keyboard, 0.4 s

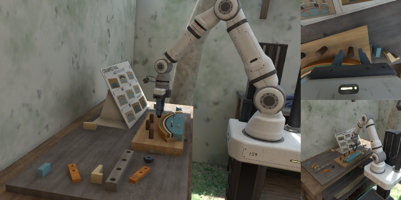R 74 369 1222, 0 100 0, 34 0 94, 48. Base. Camera 457, 2 25 97, 100 -7 0

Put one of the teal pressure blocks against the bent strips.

> r4 z7
